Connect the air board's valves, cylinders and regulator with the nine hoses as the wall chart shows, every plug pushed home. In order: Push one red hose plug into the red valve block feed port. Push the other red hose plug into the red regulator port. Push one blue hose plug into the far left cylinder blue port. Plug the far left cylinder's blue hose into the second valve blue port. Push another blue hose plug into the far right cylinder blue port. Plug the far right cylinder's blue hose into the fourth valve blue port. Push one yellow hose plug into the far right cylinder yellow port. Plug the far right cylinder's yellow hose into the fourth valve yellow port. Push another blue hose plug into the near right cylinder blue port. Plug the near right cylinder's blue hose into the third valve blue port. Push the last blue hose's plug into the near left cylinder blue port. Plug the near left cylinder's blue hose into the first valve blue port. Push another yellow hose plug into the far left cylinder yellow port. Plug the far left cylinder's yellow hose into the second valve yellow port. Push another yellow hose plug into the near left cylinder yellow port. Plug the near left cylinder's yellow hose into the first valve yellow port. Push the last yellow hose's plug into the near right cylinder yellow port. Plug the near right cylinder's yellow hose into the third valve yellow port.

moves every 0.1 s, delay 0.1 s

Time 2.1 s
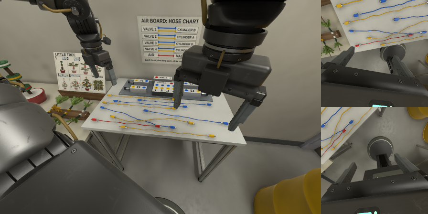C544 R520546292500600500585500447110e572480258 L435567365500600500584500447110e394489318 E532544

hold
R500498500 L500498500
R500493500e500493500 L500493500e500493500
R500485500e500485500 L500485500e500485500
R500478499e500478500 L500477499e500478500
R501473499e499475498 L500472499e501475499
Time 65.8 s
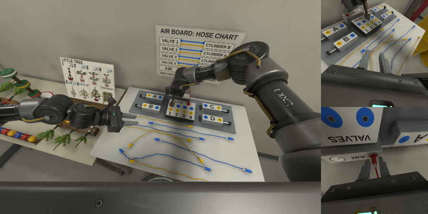C553 R519641393499574567400500499025e567550331 L468619321575560526533500406027e355564292 E500553

R501481485500499500500 L484483508501500498500
R501470472500497500500 L472470513502500495500
R500464459500493500500 L463461517503500491500
R497458447500482501500e534461492 L456451520505500487500
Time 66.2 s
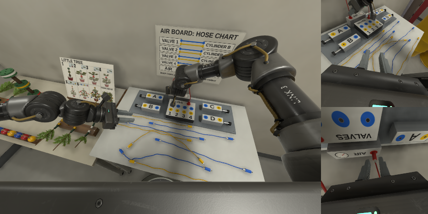C553 R519633385497574567400500496025e571541330 L461611325578557527533500406027e348559281 E500553

R496459439500471502500e550464487 L453447522506500484500
R491464434499467506500e561473482 L453446523506500484500
R484470434496471512503 L455449523505500485500
R471480446488487521500 L463458519504500488500
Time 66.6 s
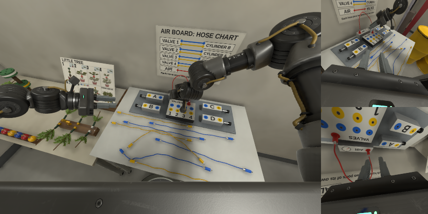C553 R516618362471574561408495462025e592531324 L443591334587538531533500406027e340554263 E500553

R461490459479502527500 L469467515503500491500
R454500473472513529500 L477477511
R454504481468517528500 L483484509501500497500
R455507486465519526500e490525507 L490490506
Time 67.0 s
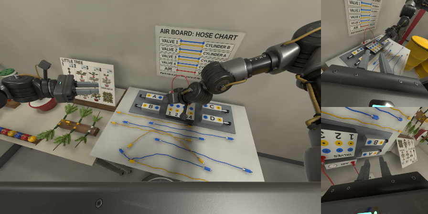C553 R502615347447573543415455472028e595538324 L432579339591528532533500406027e339552258 E500553

R458508490463520523500e484524508 L496494503
R458510493462521520500 L499497501
R458511494461522516500 L499499500
R458511496461525514500
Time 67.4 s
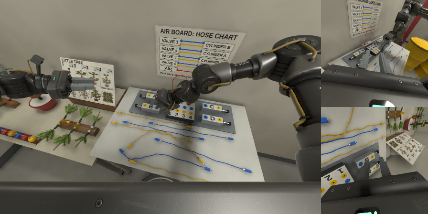C553 R485618344434572524432430523028e588548327 L429576340591527532533500406027e339552258 E500553

R461510498462528511500
R464511499463532509500e471524505
R467509500465533507500e470521504
R468510500466534507500e470523502
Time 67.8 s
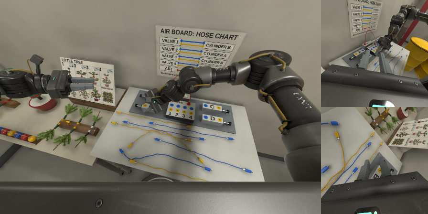C553 R470623343431571514462448577028e577558329 L429577340591527532533500406027e339552258 E500553

R467511500467534506500e470525501
R462513501468533506500e465526499
R458517500471530506500e460529497
R459522500479522504500
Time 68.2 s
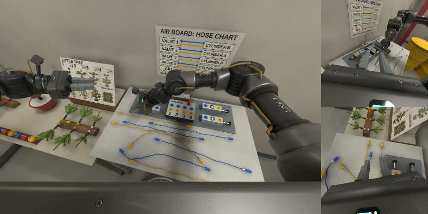C553 R456627343431571513505487599028e563568329 L429577340591527532533500406027e339552258 E500553

R467524500489512502500
R478522501
R488519501
R495513501
